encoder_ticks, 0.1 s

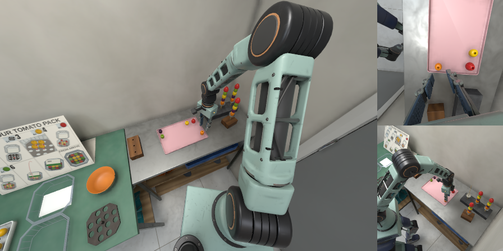R joints -1 37 17 109 -18 36 67, 487 115 90, 1 0 -100, 62 78 0, 40. Torso joints 407. Camera -6 145 716, 60 8 -79, 14 -99 0
2041,2468,2243,3286,1847,2463,2812,40,407

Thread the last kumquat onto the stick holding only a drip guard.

2008,2481,2216,3307,1851,2425,2875,40,407
